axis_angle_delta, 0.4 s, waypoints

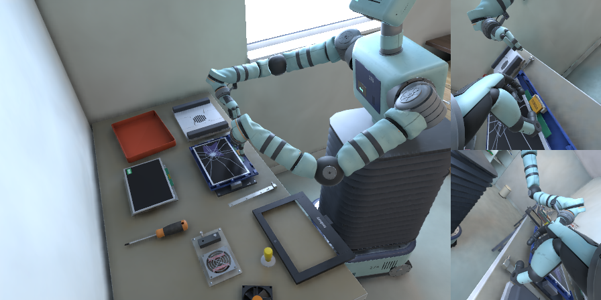R 579 -155 52, -9 27 -96, -29 91 29, 23, tips 14 15 90, 13 64 92, 5 36 62. L 595 21 43, 1 -3 -100, -27 96 -3, 24, tips 13 -14 90, 14 -65 92, 5 -36 62. Base. Camera 676 924 797, -3 -77 -64, -99 11 -8

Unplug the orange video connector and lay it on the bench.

right position: 0.0 0.0 0.0; thumb: 0.1 -0.1 0.0; index: 0.1 0.0 0.0; middle: 0.0 0.0 0.0
left position: 0.0 -0.1 -2.4; gripper: 2.4; thumb: 0.0 0.0 0.0; index: 0.0 0.0 0.0; middle: 0.0 0.0 0.0
base: 0.0 0.0 0.0
